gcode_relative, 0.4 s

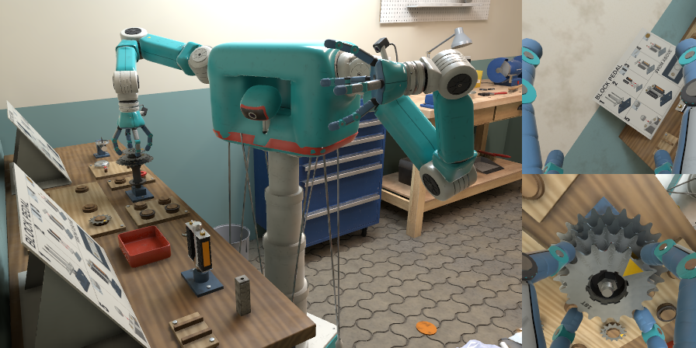R 276 -395 1022, 1 -2 -100, 37 93 -1, 72, tips 0 -44 123, 42 0 123, 0 42 123, -44 0 123. L 371 367 1286, 63 -78 -7, -78 -62 -5, 126, tips 0 73 123, 73 0 123, 0 -73 123, -73 0 123. Base. Camera 1057 740 1397, -74 -58 -34, -61 79 -2

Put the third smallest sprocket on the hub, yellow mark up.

T1 G91 G1 X0.2 Y-0.2 Z-3.3 A-0.3 B0.1 C0.0 S57.6
